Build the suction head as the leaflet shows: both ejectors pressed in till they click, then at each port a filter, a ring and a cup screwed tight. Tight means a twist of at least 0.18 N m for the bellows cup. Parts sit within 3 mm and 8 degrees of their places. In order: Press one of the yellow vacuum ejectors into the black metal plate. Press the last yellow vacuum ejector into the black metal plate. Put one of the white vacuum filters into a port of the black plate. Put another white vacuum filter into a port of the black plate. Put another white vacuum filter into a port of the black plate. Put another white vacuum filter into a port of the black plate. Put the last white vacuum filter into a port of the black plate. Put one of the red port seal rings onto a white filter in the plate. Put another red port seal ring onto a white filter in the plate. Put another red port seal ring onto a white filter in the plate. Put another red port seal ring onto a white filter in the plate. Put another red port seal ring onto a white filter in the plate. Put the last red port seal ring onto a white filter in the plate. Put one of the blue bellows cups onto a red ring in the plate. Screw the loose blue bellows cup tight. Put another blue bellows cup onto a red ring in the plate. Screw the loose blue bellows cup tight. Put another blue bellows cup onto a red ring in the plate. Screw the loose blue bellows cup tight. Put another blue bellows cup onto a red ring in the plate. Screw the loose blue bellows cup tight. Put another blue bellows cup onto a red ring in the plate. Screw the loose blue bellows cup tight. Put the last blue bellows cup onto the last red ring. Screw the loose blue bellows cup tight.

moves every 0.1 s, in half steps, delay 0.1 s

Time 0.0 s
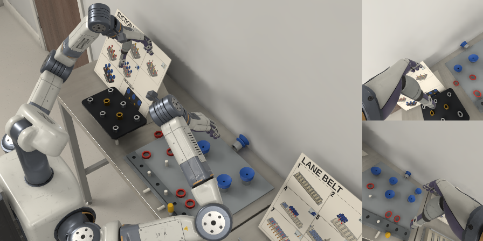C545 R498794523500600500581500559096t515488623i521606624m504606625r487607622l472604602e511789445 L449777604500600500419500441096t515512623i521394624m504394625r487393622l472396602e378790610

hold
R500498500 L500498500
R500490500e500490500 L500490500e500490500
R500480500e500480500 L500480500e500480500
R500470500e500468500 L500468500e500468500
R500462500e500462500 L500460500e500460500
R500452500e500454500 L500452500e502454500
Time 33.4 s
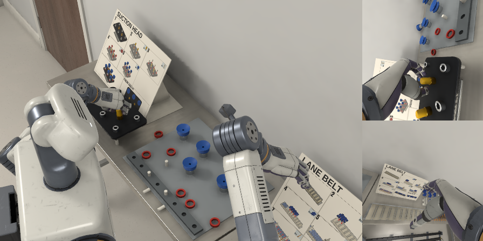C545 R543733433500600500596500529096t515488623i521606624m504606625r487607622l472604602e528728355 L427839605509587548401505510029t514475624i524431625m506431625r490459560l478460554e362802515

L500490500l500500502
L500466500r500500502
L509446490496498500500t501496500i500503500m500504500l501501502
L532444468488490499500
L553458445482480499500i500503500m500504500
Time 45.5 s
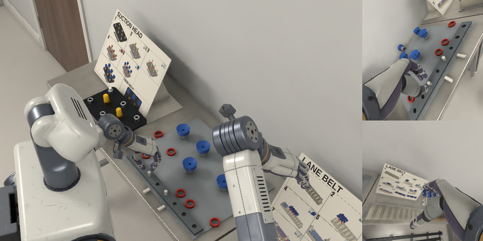C545 R543733433500600500596500529096t515488623i521606624m504606625r487607622l472604602e528728355 L458849543500600500401500489016t515469624i523438625m506437625r490460566l478461559e369815496

hold
L500484500
L500476500
L500492500
L500516500
L500518500
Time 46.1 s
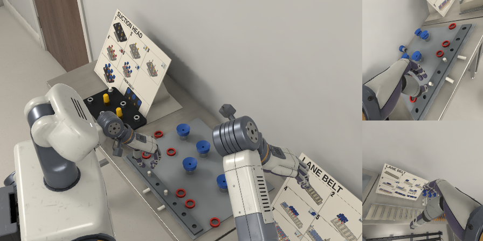C545 R543733433500600500596500529096t515488623i521606624m504606625r487607622l472604602e528728355 L458847543500600500401500489016t515469624i523438625m506437625r490460566l478461559e369814497

hold
hold
hold
L502516504
L504532506500502500500t500495500i500505500m500505500
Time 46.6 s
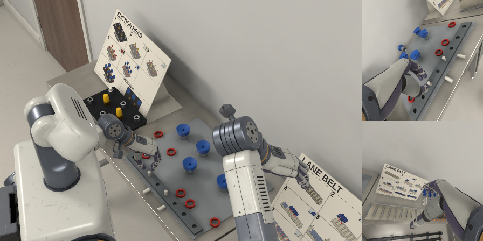C545 R543733433500600500596500529096t515488623i521606624m504606625r487607622l472604602e528728355 L458849544500600500401500489016t515469624i523438625m506437625r490460566l478461559e369814496

L502538504
L500534502i500505500
L500522500t500496500i500505500m500505500
Lt500501500i500501500m500505500
Lm500505500
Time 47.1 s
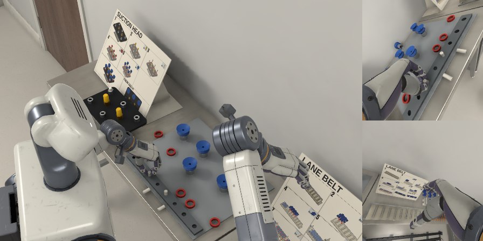C545 R543733433500600500596500529096t515488623i521606624m504606625r487607622l472604602e528728355 L458856544500600500401500490007t515465625i524443626m506443625r490460566l478461559e369815495

Lm500505500
Lt501494499i500504499m500501499r500500499
L500496500t501489497i499506498m500501498r500500497l501499498
L500472502500496500500m500501498e504502500
L498444506502492500500t501492498i499506498r500500497l501499497e504500506
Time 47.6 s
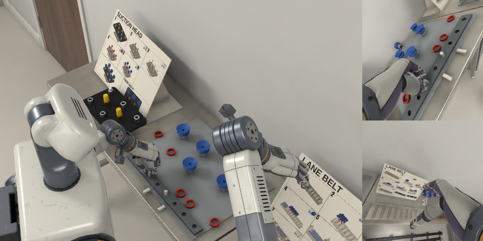C545 R543733433500600500596500529096t515488623i521606624m504606625r487607622l472604602e528728355 L458854544500600500401500489003t514463624i524443626m506447624r490460564l479460558e370815495

L489426529500482500500r500500497e505500516
L479422555500470502500i499507498l500500498
L470434582500464500500i498507498r500500497l500500498
L465450596500462500500t502491497m499502499r500500497l500500498
L459466606500462500500t502490497i498508497m499503499l500499498
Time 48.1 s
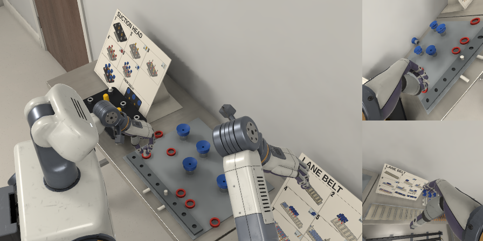C545 R543733432500600500596500529096t515488623i521606624m504606625r487607622l472604602e528728355 L453838557500600501405500468003t514463624i524443626m506448624r490460561l479460555e371815500

L459474608500462502500t502491497m500502499r500499497l500499498
L461482606500464500500t502493498i498508497m500501500l500499498
L459484608500464500500t503491497l500499498e524498543
L459486608502464502500t503490497i498508497r499499499
L459488608502462502500i498509497r499499499
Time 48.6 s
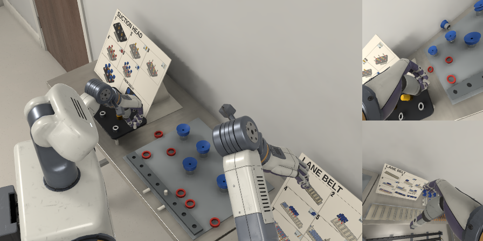C545 R543733433500600500596500529096t515488623i521606624m504606625r487607622l472604602e528728355 L443832585500600499421500438002t514462624i524443626m506449624r491459557l478459552e375814511

L459492608502462502500
L460494610502462500500r500499499
L459502608502462500500
L461514600500464502500
L472528576502472502500
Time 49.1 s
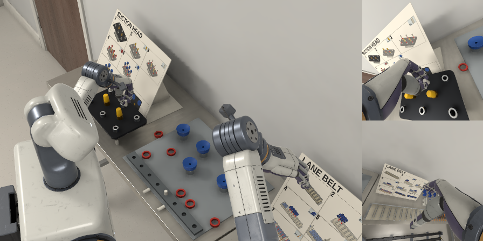C545 R543733433500600500596500529096t515488623i521606624m504606625r487607622l472604602e528728355 L431832615500600499448499414001t514462624i524444626m506449624r490458556l478458551e383810527

L484538547502482502500
L493530520
hold
L500500498502500500500
L500500498t503490497i497510496
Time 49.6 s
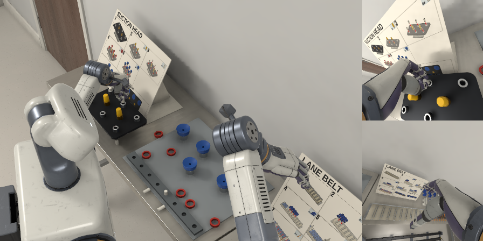C545 R543733433500600500596500529096t515488623i521606624m504606625r487607622l472604602e528728355 L429837621500600500455500410001t514462624i524443626m506449624r490458556l478458551e385810528

hold
L498504502502500496500
L496506502505500490500m500499500
L494510500505500488500
L496510500
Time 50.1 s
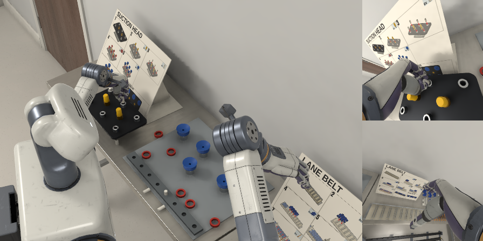C545 R543733433500600500596500529096t515488623i521606624m504606625r487607622l472604602e528728355 L429838621505600503456505410002t514462624i524443626m506448624r490458556l478458551e385812526

L498512500
L502512500
L502512500
L500514500
L500512500
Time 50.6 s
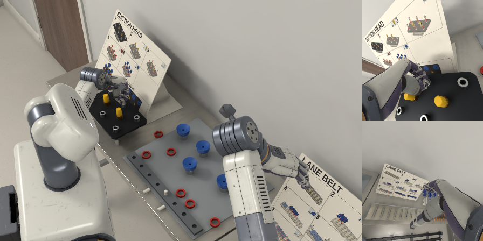C545 R543733433500600500596500529096t515488623i521606624m504606625r487607622l472604602e528728355 L429840621506600503456505410002t514462624i524443626m506448624r490458556l478458551e385812525

L500512500
L500508500
hold
hold
Lt502495498i499505498
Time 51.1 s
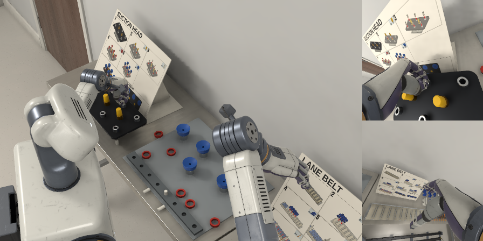C545 R543733432500600500596500529096t515488623i521606624m504606625r487607622l472604602e528728355 L429842621506600503456506411002t514462624i524443626m506448624r490458556l478458551e385813524

Lt500501500i500501500
Lt500502500i500498500m500498500
Lt500504500i500496500m500495500
Lt500505500i500495499m500492501r500501502l500501501
Lt501505500i500495499m500490502r500503503l500500503
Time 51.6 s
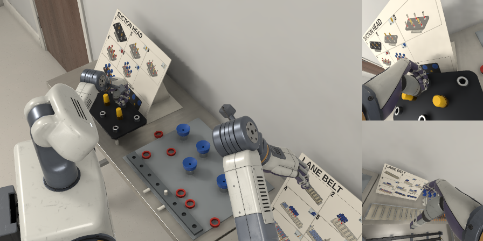C545 R543733432500600500596500529096t515488623i521606624m504606625r487607622l472604602e528728355 L429842621506600503456505410009t514466624i524440626m506445623r490458556l478458551e385813524

Lt501502500i500497499m501490502r500502506l500502505
Li499500500m501491502r500501504l500501503
Li500501500m501497501r500500503l501503504
Lm500502500r500500502l501501503
L500484498i500501500r500500502l501501503
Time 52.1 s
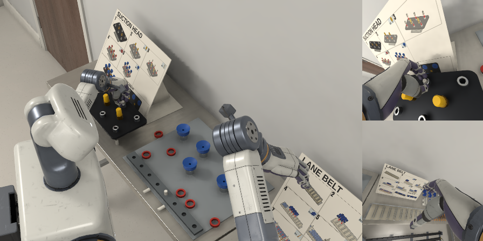C545 R543733433500600500596500529096t515488623i521606624m504606625r487607622l472604602e528728355 L429843621506600503456505410017t515468624i524438625m507436625r490460562l479461557e385813524

L502456496500504500500r500500502
L509438480500514500500t500501500i500499500r500500502l500500502
L523436449500524502500r500500502
L536450418500532502500m500499500
L545470400500534502500
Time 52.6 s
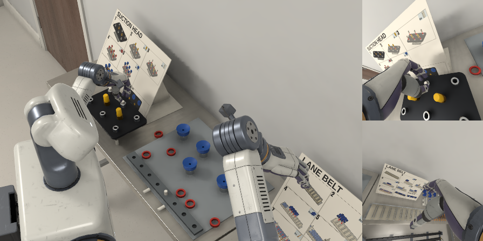C545 R543733433500600500596500529096t515488623i521606624m504606625r487607622l472604602e528728355 L432831614505600503446505416017t515469624i524437625m506438625r490460565l479461560e382811525

L549492393500534502500
L549506391498534502500
L549514393498536502500
L549516395498536500500
L549518393498536500500
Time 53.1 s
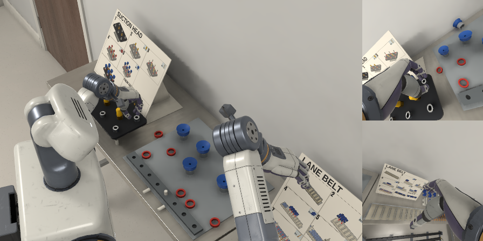C545 R543733433500600500596500529096t515488623i521606624m504606625r487607622l472604602e528728355 L444830587504600502423504437017t515469624i524437625m506437625r490460566l479461560e377814514

L549518393498534502500
L549518391500534502500e494510462
L549516393500534502500e496510464
L549516395498534500500
L549518395498534502500
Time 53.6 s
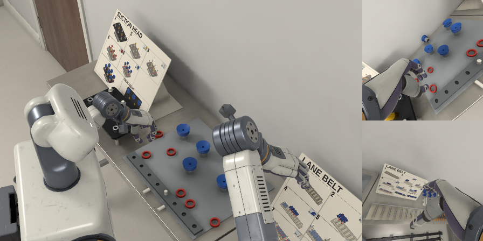C545 R543733433500600500596500529096t515488623i521606624m504606625r487607622l472604602e528728355 L456834560502600501407503463017t515469624i524437625m506437625r490460566l479461560e374816504

L547520395498534502500
L547522395500534502500
L547530395498534500500e509510480
L545536402498534500500e513512479
L538542418498528502500
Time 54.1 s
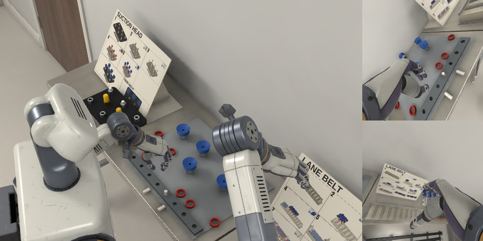C545 R543733433500600500596500529096t515488623i521606624m504606625r487607622l472604602e528728355 L468841533501600500400501492017t515469624i524437625m506437625r490460566l479461560e374817499

L525548443500522502500
L512540469500514500500
hold
hold
hold
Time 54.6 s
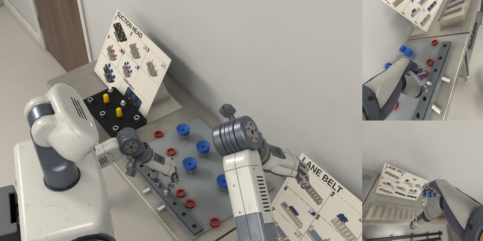C545 R543733433500600500596500529096t515488623i521606624m504606625r487607622l472604602e528728355 L473849522500600500400500506017t515469624i524437625m506437625r490460566l479461560e376818497

L500500500
L502504500
L504516504
L504528506t500496500i500504500m500504500
L504534504
L502534502m500504500
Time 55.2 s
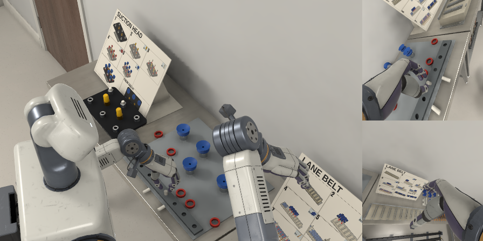C545 R543733433500600500596500529096t515488623i521606624m504606625r487607622l472604602e528728355 L473852523500600500400500506016t515469624i524438625m506437625r490460566l479461560e376819496

L500522500t500496500i500504500m500505500
Li500504500
Lt500496500i500504500m500505500
Lt500502500i500499500m500505500
Lm500505500
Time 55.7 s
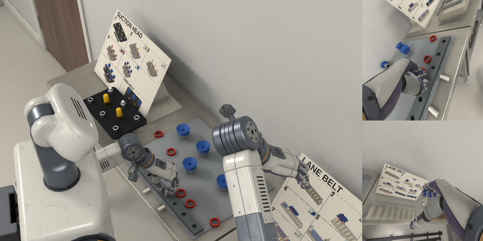C545 R543733433500600500596500529096t515488623i521606624m504606625r487607622l472604602e528728355 L474856523500600500400500506006t515464625i524443626m506445625r490460566l479461560e376819495

L500496500t501496499i499503499m500500499l500500499
L500474502500498500500t501491498i499505499m500501499r500499498l500499498
L494450508500494500500m500500499r500500497l501500497
L478436531500484500500t501495499m499500500l501499497e494496504
L457440558500472500500i499505498r500500497e486492499
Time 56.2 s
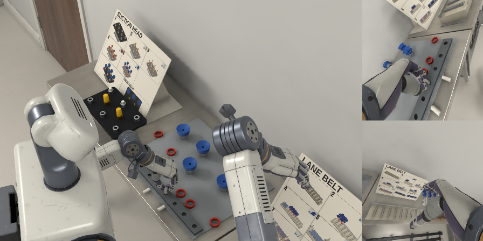C545 R543733433500600500596500529096t515488623i521606624m504606625r487607622l472604602e528728355 L473851524500600500400500504003t515463624i524442626m506447625r490459564l478461558e376818497

L442450577500468500500t501495498i499506498m500501499r500500497l500500498e478488499
L436462585500466500500t502493498i499506498l500500498
L434474587500466500500t502492497i499506498r500500497l500500498
L432480590500466500500t502491497i498507497m500502499l501499498
L433482592500466502500t502490497i498508497r500499497l501499498
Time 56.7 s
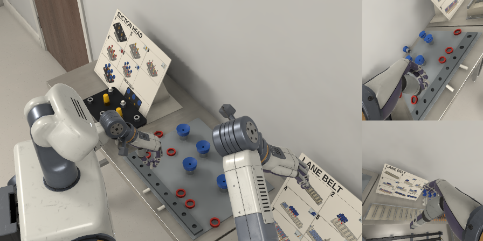C545 R543733433500600500596500529096t515488623i521606624m504606625r487607622l472604602e528728355 L458839545501600500403501474002t514462624i524443626m506448624r490460560l479460554e369815497

L434484589500466502500l500499498
L433484592500466500500t503491497e497494510
L432484590500466500500r499499499l500499498e499496512
L432484590502466502500e499496518
L434484589502468502500
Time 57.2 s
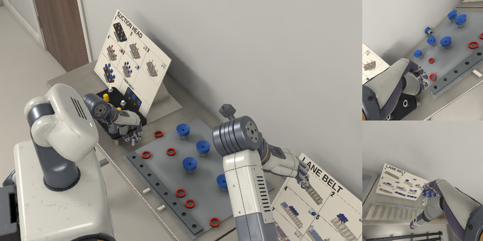C545 R543733433500600500596500529096t515488623i521606624m504606625r487607622l472604602e528728355 L442835566501600499414500449001t514462624i524443625m506449623r490459557l479459552e368813499

L434486589502468500500r500499499
L434486589500466500500
L432488590500466502500
L434492589500466502500
L434502589502466502500
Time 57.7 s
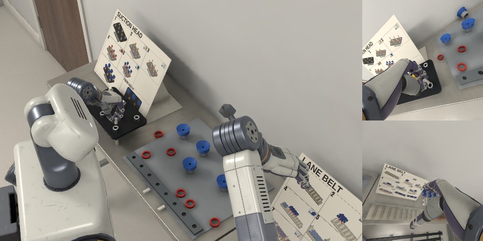C545 R543733433500600500596500529096t515488623i521606624m504606625r487607622l472604602e528728355 L425831589501600499433500426001t514462624i524443625m506449623r490458556l479458551e368811507

L438512583502468500500
L453528562502476500500
L470536538502484502500
L489526515500492502500t504491498i498509497r500499499
L498510504
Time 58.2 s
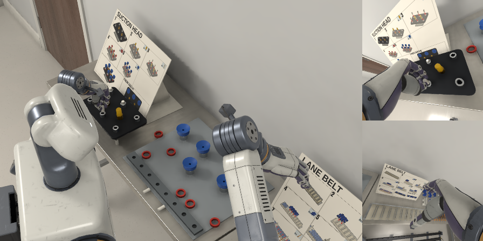C545 R543733433500600500596500529096t515488623i521606624m504606625r487607622l472604602e528728355 L411836607501600500452500412001t514462624i524443625m506449623r490458556l479458551e370810513

hold
hold
hold
L496502500502500494500
L490504503505500484500
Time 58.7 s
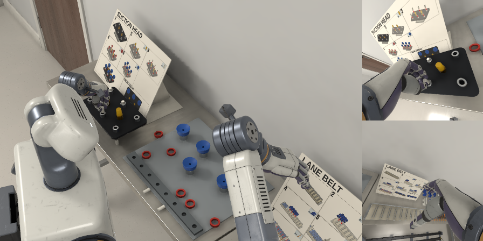C545 R543733433500600500596500529096t515488623i521606624m504606625r487607622l472604602e528728355 L411837608500600500453500412001t515462624i524442626m506449623r490457556l479458551e370810513

L488506503505500480500
L494508502
L498510500500500496500
L502512500
L502512500
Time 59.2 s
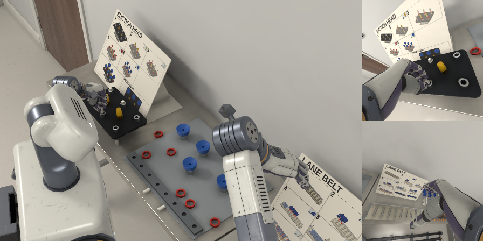C545 R543733433500600500596500529096t515488623i521606624m504606625r487607622l472604602e528728355 L410838608511599502453507412001t515462624i524442626m506449623r490457556l479458551e371812510

L500510500
L498510500
L500510500
L500512500
L500512500t504491497i497510497m500500501
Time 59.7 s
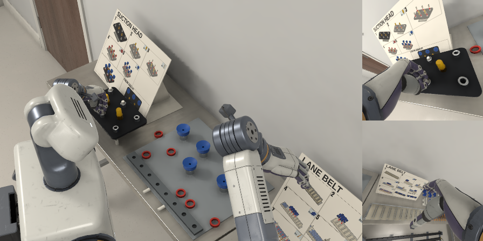C545 R543733433500600500596500529096t515488623i521606624m504606625r487607622l472604602e528728355 L410842608511599502454507412001t515462624i524442626m506449623r490457556l479458551e372813510

L500508500
hold
L500506500
hold
hold
